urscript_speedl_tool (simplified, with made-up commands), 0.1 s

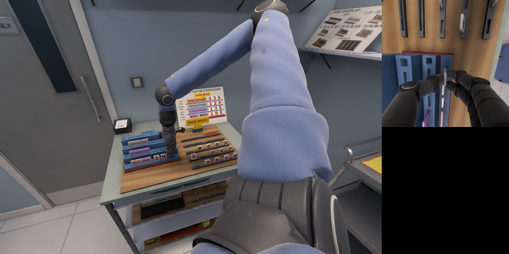R -118 571 613, -5 99 15, 28 16 -95, 0, tips 0 -12 176, 15 10 178, -15 11 178. Base. Head -51 33. Camera 1516, 0 55 83, 100 0 0

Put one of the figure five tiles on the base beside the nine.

speedl(in_tool([-0.007, -0.001, 0.010, 0.00, 0.01, 0.09]), a=5)
rq_move(254)
set_thumb([0.000, 0.000, 0.000])
set_index([0.000, 0.000, 0.000])
set_middle([0.000, 0.000, 0.000])
set_base([0.000, 0.000, 0.00])
set_head([0.00, 0.00])
